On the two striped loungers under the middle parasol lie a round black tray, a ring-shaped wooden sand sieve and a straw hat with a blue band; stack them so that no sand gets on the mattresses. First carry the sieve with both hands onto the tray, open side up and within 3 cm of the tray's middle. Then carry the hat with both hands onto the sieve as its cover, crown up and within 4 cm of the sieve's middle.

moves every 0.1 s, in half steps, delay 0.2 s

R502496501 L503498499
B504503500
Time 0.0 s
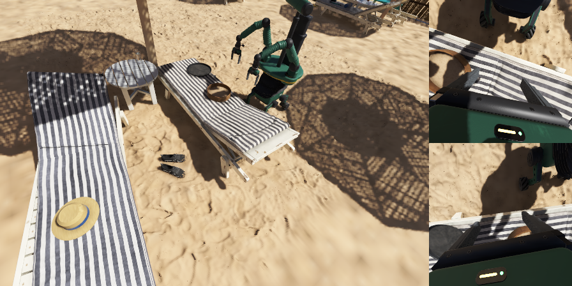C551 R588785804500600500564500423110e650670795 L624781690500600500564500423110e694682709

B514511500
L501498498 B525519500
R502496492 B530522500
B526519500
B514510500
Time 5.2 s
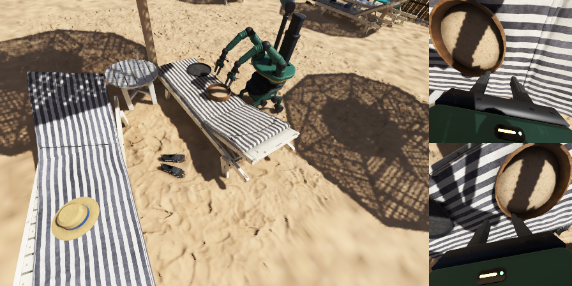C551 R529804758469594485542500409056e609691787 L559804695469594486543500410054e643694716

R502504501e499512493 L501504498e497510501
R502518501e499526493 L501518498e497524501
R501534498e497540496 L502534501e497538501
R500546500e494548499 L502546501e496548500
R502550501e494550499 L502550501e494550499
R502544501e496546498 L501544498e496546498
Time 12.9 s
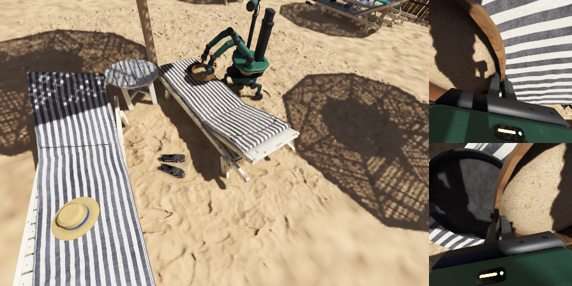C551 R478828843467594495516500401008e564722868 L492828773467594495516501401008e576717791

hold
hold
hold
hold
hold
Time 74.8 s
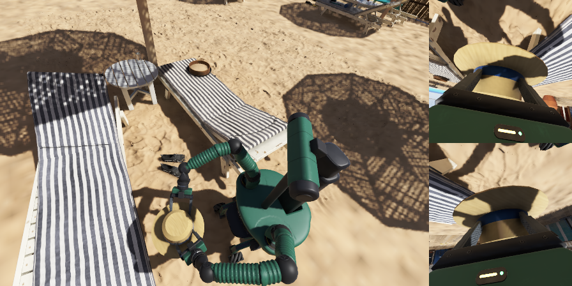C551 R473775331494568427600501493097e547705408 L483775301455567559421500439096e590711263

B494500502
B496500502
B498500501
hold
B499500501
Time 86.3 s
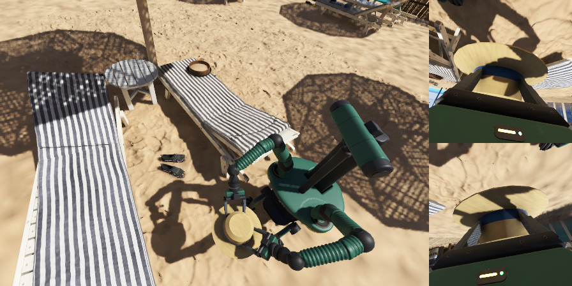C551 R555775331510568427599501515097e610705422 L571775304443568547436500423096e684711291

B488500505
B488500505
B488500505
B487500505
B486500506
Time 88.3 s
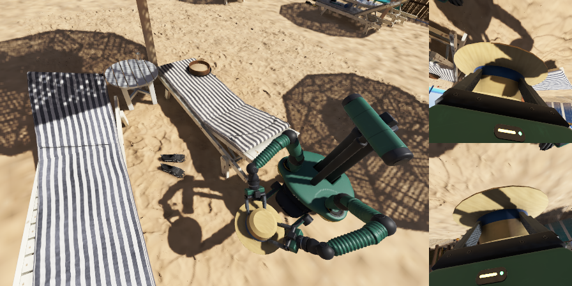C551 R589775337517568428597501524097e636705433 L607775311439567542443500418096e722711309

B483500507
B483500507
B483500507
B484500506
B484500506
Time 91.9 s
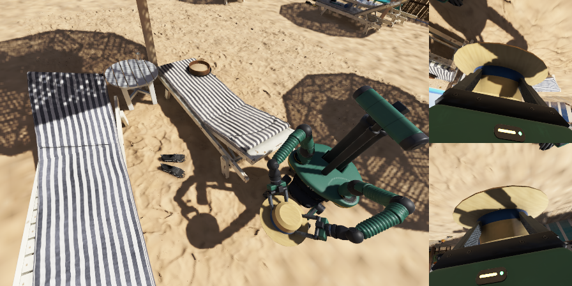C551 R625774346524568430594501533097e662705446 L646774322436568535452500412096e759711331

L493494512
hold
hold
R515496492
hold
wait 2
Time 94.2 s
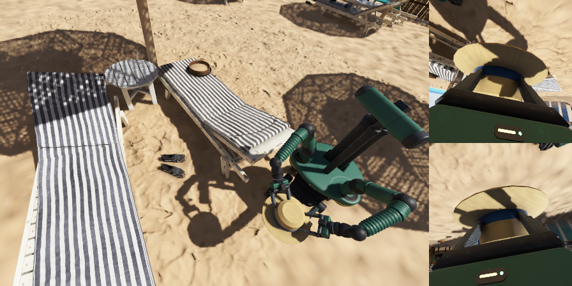C551 R630773350524568431594501534097e667705449 L651773325435567536452500413094e764711335

B490502500
B491502500
B491501500
B492501500
B493501500
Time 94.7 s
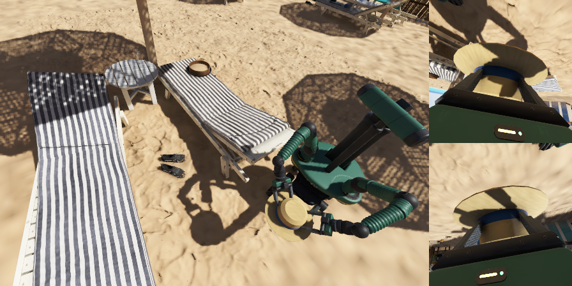C551 R634773352524568431594501534097e672705452 L656773328435567536452500413094e769711338

B494501500
B495501500
B496500500
hold
hold
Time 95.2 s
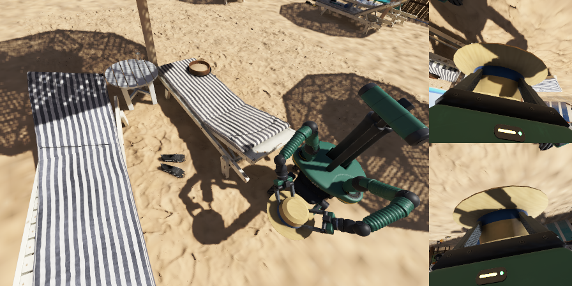C551 R637773354524568431594501534097e674705454 L658773330435567536452500413094e772711339

B499500500
B498501500
B496501500
B495501500
B494501500
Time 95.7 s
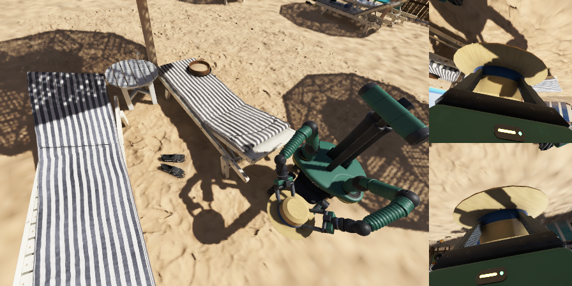C551 R638773355524568431594501534097e675705455 L659773331435567536452500413094e772711340

B493501500
B492501500
B491501500
B490501500
B490501500
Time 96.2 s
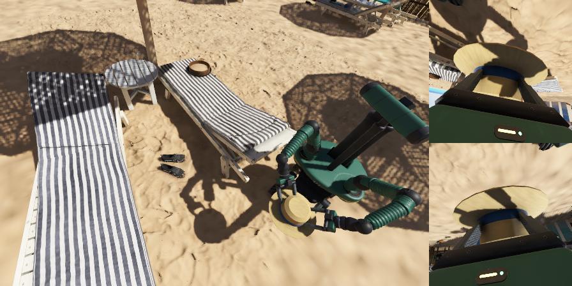C551 R641773357524568431594501534097e679705457 L663773333435567536452500413094e776711342

B490501500
B490502500
B490502500
B491501500
B492501500
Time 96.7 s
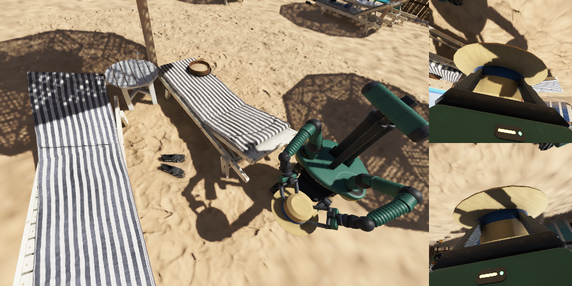C551 R646773360524568431594501534097e684705460 L667773336435567536452500413094e781711345

B493501500
B494501500
B495501500
B496500500
B497500500
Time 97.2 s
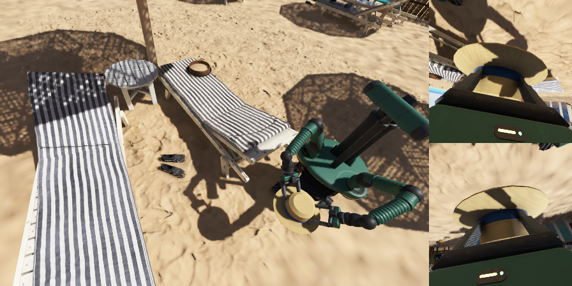C551 R649773362524568431594501534097e687705462 L671773338435567536452500413094e784711347

hold
hold
B498500500
B496500500
B495501500
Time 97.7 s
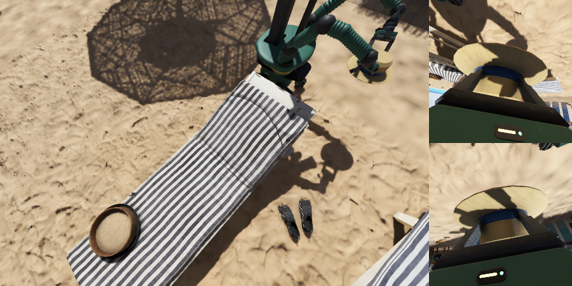C568 R755719474564568537449501586097e650651491 L774719499477567430595500469094e744657608

B494501500
B493501500
B492501500
B491501500
B490501500
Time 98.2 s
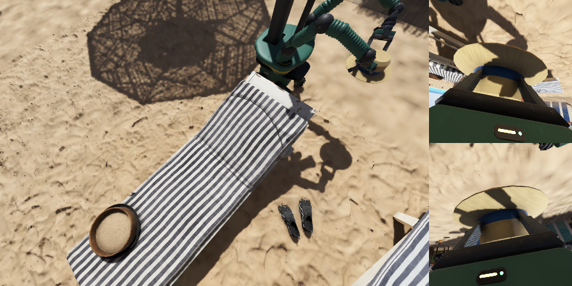C568 R752719476564568537449501586097e647651494 L772719502477567430595500469094e741657611

B490502500
B490502500
B490501500
B491501500
B491501500
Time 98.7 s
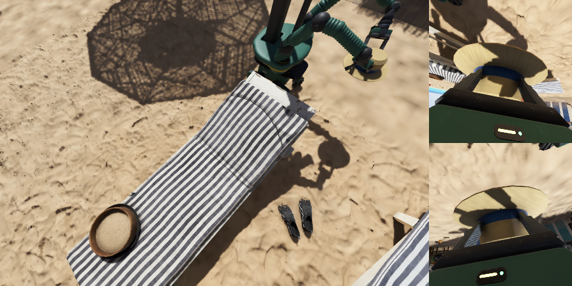C568 R748719480564568537449501586097e643651498 L768719506477567430595500469094e737657615

B492501500
B493501500
B494501500
B494501500
B496501500
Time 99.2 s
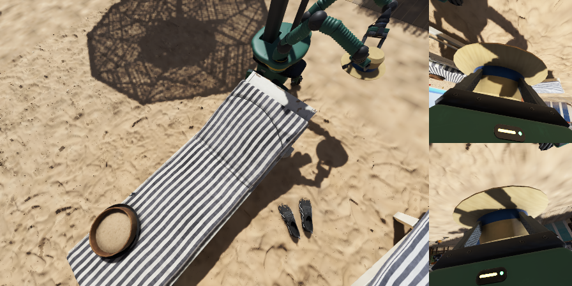C568 R745719483564568537449501586097e640651501 L765719509477567430595500469094e734657618

B498500500
hold
B499500500
B498500500
B496501500
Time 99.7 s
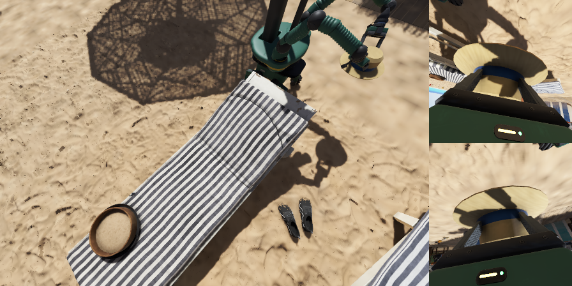C568 R744719484564568537449501586097e639651502 L764719510477567430595500469094e733657619

B495501500
B494501500
B493501500
B492501500
B491501500
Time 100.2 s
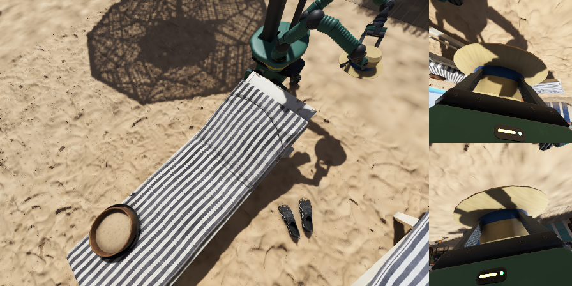C568 R742719486564568537449501586097e637651504 L762719512477567430595500469094e731657621

B490501500
B490501500
B490502500
B490502500
B490501500
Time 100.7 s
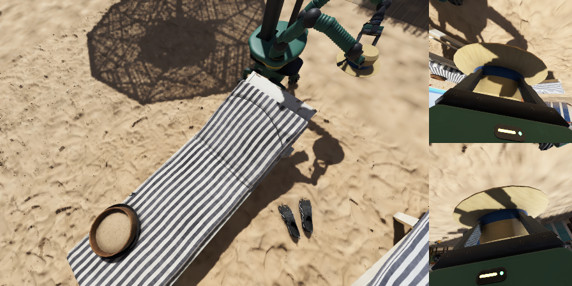C568 R738719490564568537449501586097e633651508 L758719516477567430595500469094e728657625

B491501500
B492501500
B493501500
B493501500
B495501500
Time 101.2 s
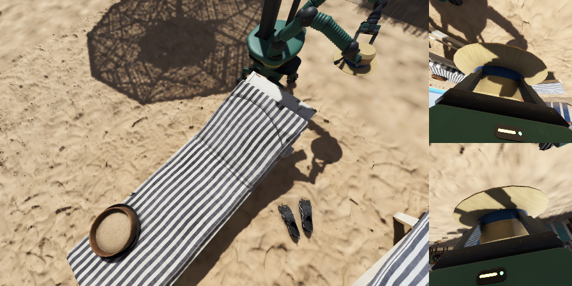C568 R735719494564568537449501586097e630651512 L755719519477567430595500469094e724657629

B496500500
hold
hold
B499501500
B498501500
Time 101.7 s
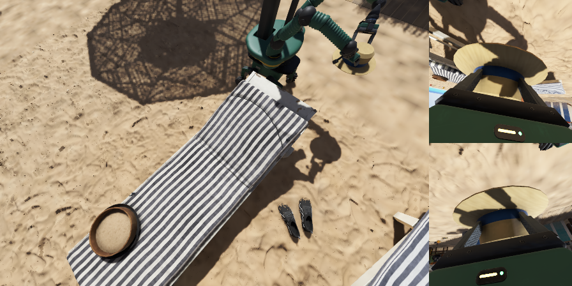C568 R734719495564568537449501586097e629651513 L753719520477567430595500469094e723657630

B496501500
B495500500
B494500500
B493501500
B492502500
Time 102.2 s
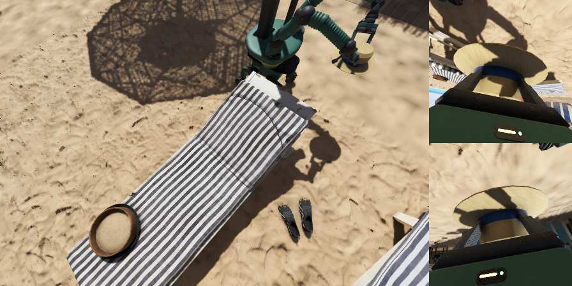C568 R732719497564568537449501586097e627651515 L752719522477567430595500469094e721657632

B491501500
B490501500
B490501500
B490502500
B490502500
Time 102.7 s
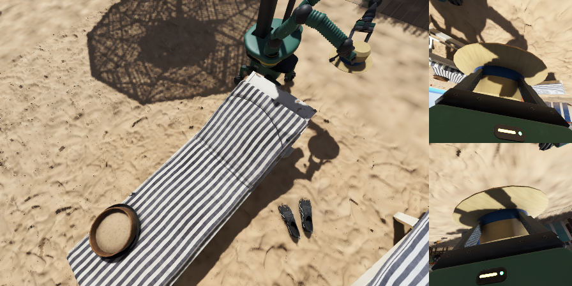C568 R729719500564568537449501586097e624651518 L748719526477567430595500469094e718657635

B491501500
B491501500
B492501500
B493501500
B495501500
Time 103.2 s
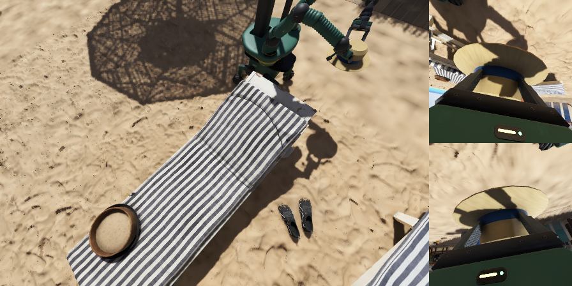C568 R725719504564568537449501586097e620651522 L745719530477567430595500469094e714657639

B496500500
B497500500
hold
hold
hold
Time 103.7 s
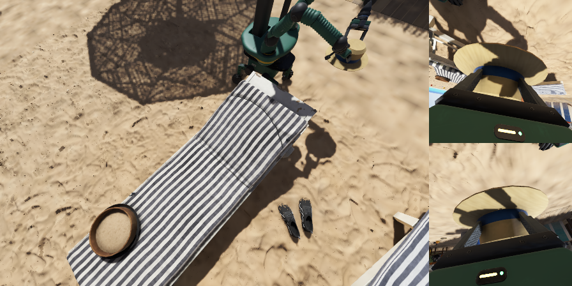C568 R724719506564568537449501586097e619651523 L743719531477567430595500469094e713657640

hold
R504494517504496498496 L488494493499502502496
R504492517
R504492517 L488492490
R504492517503496500496 L488492490498502499496
hold
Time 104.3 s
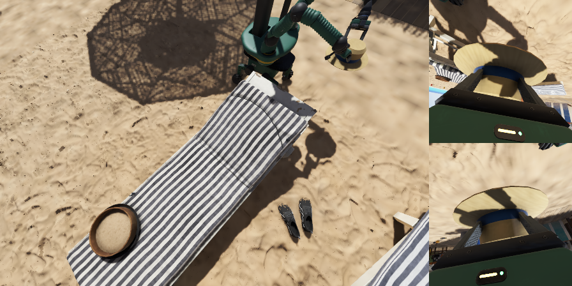C568 R724719506564567537449501586096e619651523 L743719531477568430595500469092e713657640

hold
R506496518503496500496
L488496490497502500496
hold
R508498519
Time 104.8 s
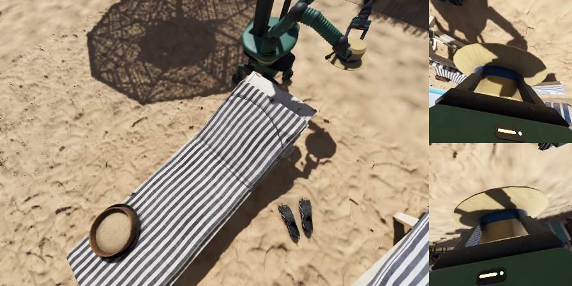C568 R723718505563568537449501586094e619651523 L743718531477568430595500469089e713657640

hold
R506498518503498500506 L486496491497502500496 B498500500
R506496518 B496500500
L485496490497502500496 B495501500
B494501500
B493501500
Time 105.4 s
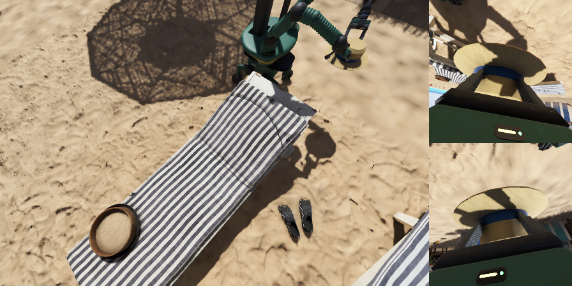C568 R722718506563568537449501586093e618651525 L743718532478567430595500470087e711657642

R506496521503496497500 B492501500
B491501499
B491501499
B490501500
B490502500
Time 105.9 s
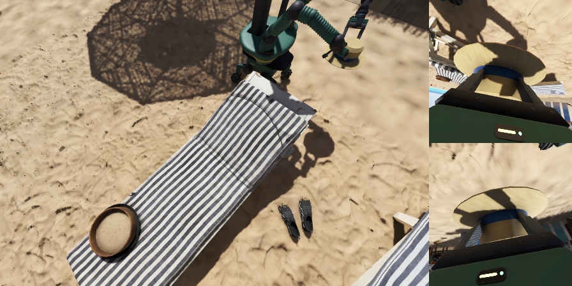C568 R719718509564568537449501586093e614651528 L739718535478567430595500469087e708657645

B490502500
B490501500
B491501500
R506496518 B492501500
B492501500
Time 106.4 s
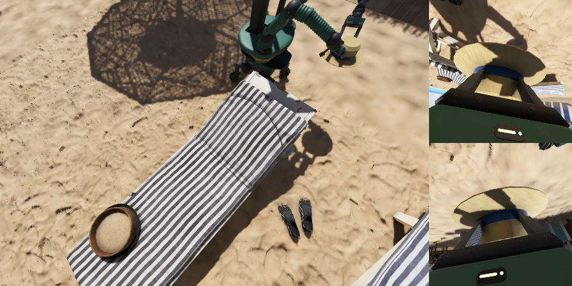C568 R715718513564567537449501586093e610651532 L735718539478567430595500469087e705657649

B493501500
B494501499
B496501499
B497500500
hold
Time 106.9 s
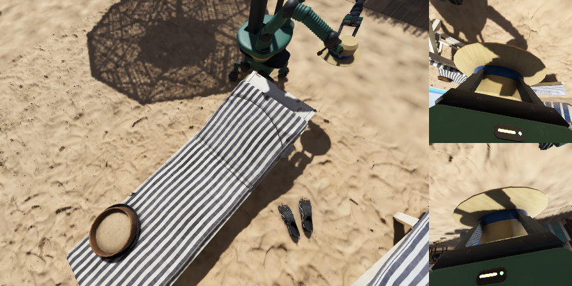C568 R713718516564567537449501586093e608651535 L733718542478567430595500469087e702657651

hold
B499501500
B497501500
B496501500
B494500500
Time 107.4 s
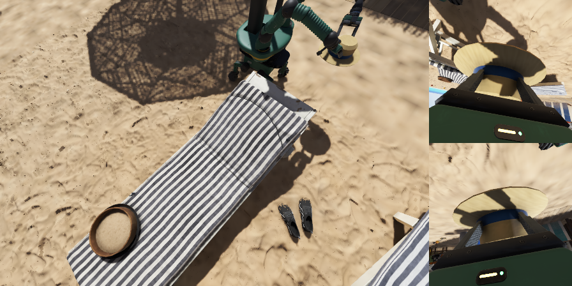C568 R712718517564568537449501586093e607651535 L732718542478567430595500469087e701657652

B493501500
B492501500
B492501499
B491501499
B490501500
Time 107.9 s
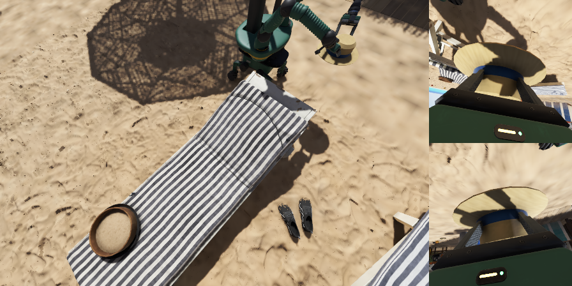C568 R709718519564568537449501586093e604651538 L730718545477567430595500469087e699657655

B490501500
B490502500
B490502500
B491501500
B491501500
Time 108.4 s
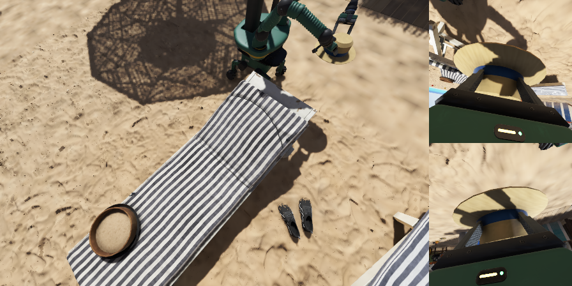C568 R705718523564568537450501586093e600651542 L726718549477567430595500469087e695657659

B492501500
B493501499
B494501499
R506498518503496500506 B495501500
B497500500
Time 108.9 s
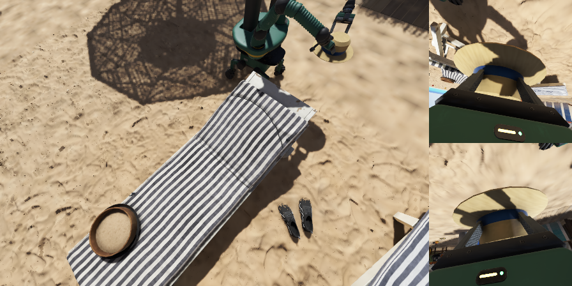C568 R702718526564568536450501586093e597651545 L723718552477567430595500469087e692657662

hold
B499500500
hold
B497501500
R508496519 B496501500
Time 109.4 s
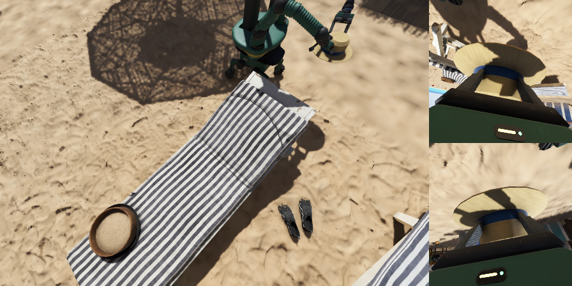C568 R701718527564568536450501586093e597651546 L722718553477567430595500469087e691657662

B495501500
B494501500
B492501500
B491501500
B491501500
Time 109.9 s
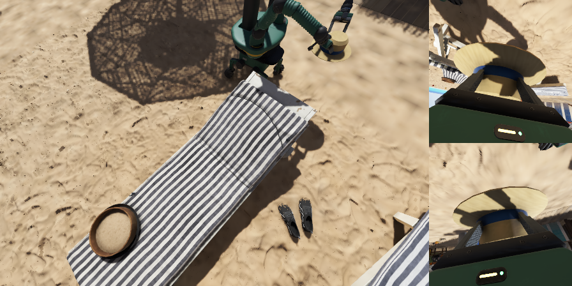C568 R699718529564568536450501586093e594651548 L720718555477567430595500469087e689657665

B491501500
B490501500
B490501499
B490501499
B490502500
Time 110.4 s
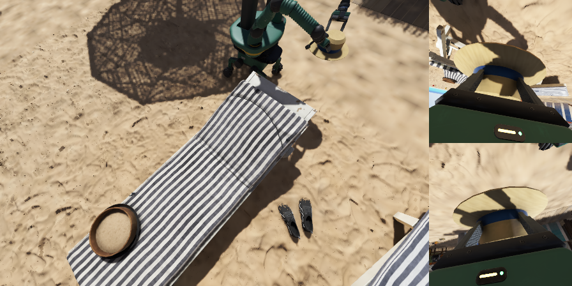C568 R695718533564568536450501586093e591651552 L716718559477567430595500469087e685657668

B491502500
B492501500
B493501500
B494501500
B495500500
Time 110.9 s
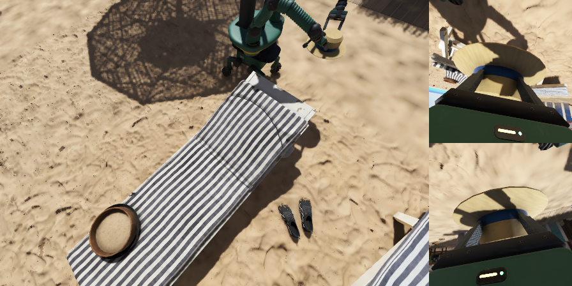C568 R692718537564568536450501587093e587651556 L712718562477567430595500469087e682657672

B496500500
hold
hold
B499500500
B498500500
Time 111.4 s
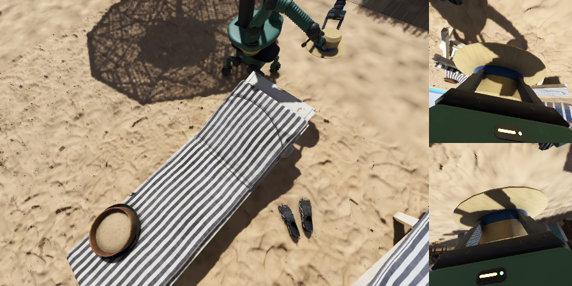C568 R691718538564568536450501587093e586651557 L711718563477567430595500469087e681657673

B496501500
B495501500
B494501499
B493501499
B491501500
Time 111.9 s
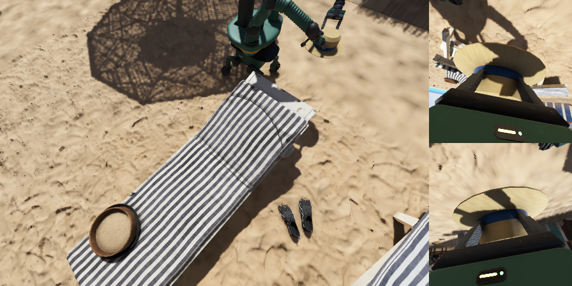C568 R689718539564568536450501587093e584651559 L710718565477567430595500469087e679657675

B490501500
B490501500
B490501500
B490502500
B491502500
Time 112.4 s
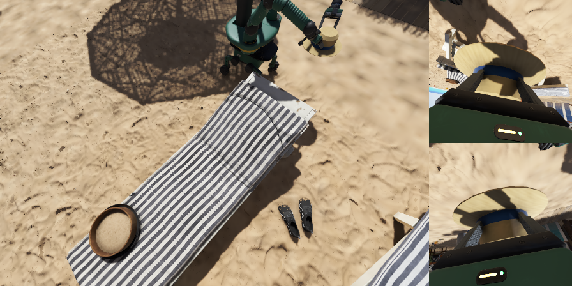C568 R685718543564568536450501587093e581651562 L706718569477567430595500469087e676657678

B491501500
B491501499
B491501499
B493501500
B494501500
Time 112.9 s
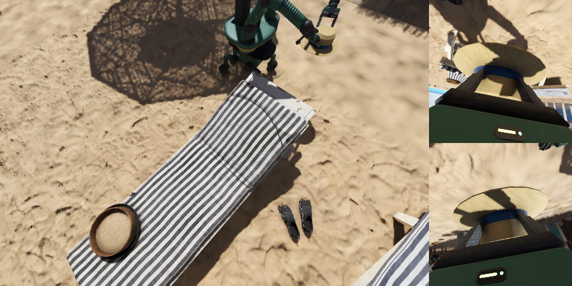C568 R682718547564568536450501587093e577651566 L702718572477567430595500469087e672657682

B495501500
B496500500
hold
B499500500
hold
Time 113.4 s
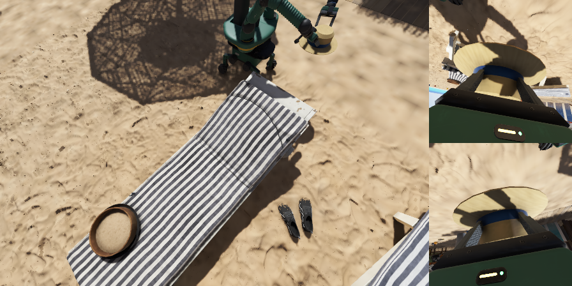C568 R680718548564568536450501587093e575651568 L700718574477567430595500469087e670657684

B498501500
B496501500
B495501500
B494500500
B493501500
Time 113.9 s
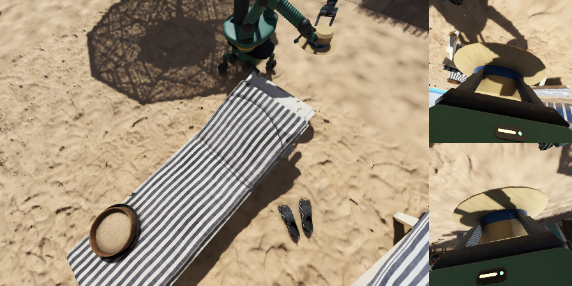C568 R679718550564568536450501587093e574651569 L700718575477567430595500469087e670657685

B492501500
B491501499
B490501499
B490502500
B490502500
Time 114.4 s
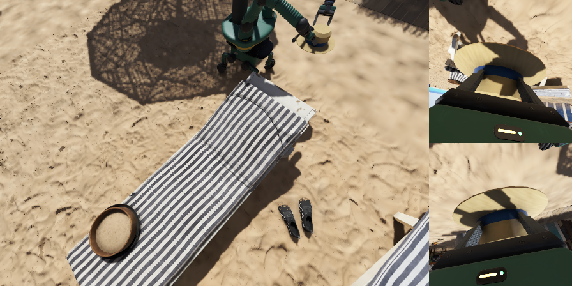C568 R676718553564568536450501587093e571651572 L696718578477567430595500468087e666657688

B490501500
B490501500
B491501500
B492501500
B493501500
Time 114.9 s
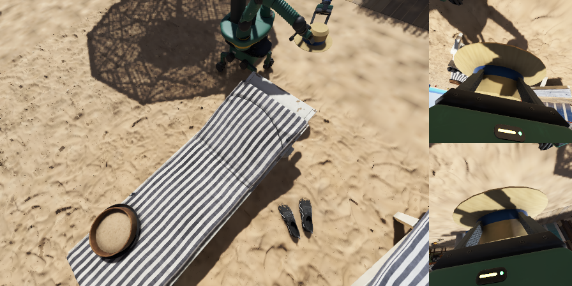C568 R672718557564568536450501587093e567651576 L692718582477567430595500468087e663657692

B494501499
B495501499
B496500500
B497500500
hold
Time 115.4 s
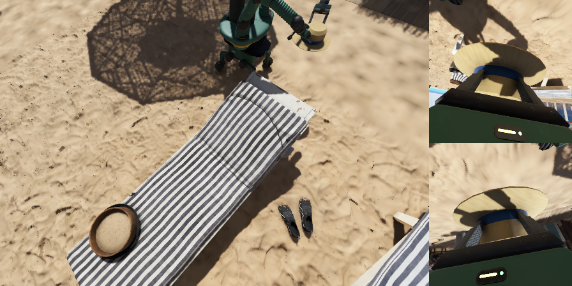C568 R669718559564568536450501587093e565651579 L690718585477567430595500468087e660657694

hold
B498500500
B496501500
B495501500
B494501500
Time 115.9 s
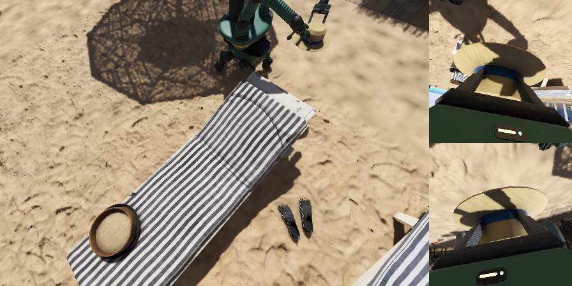C568 R669718560564568536450501587093e564651580 L689718585477567430595500468087e659657695

B493501500
B492501500
B491501500
B491501500
B490501500
